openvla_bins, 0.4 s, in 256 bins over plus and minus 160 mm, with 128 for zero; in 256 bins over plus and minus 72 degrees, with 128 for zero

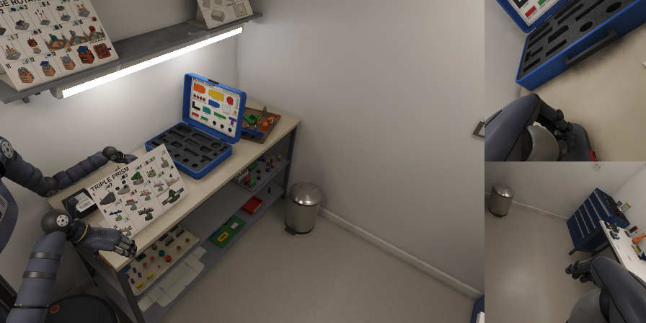R -415 292 992, -2 77 64, 97 -14 20, 96, tips 15 -12 123, 21 106 124, 4 106 125, -13 107 122, -28 104 102. L -613 54 1731, -3 77 64, -41 57 -71, 0, tips 15 -45 122, 23 -49 123, 5 -46 122, -10 -40 61, -21 -39 55. Base. Camera 1192, 2 -77 -64

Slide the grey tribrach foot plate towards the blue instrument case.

128 128 128 128 128 128 255 128 128 128 128 128 128 128 128 128 128 128 128 128 128 128 154 127 131 128 144 141 0 128 128 128 128 128 128 128 128 128 128 127 126 127 128 126 128 128 128
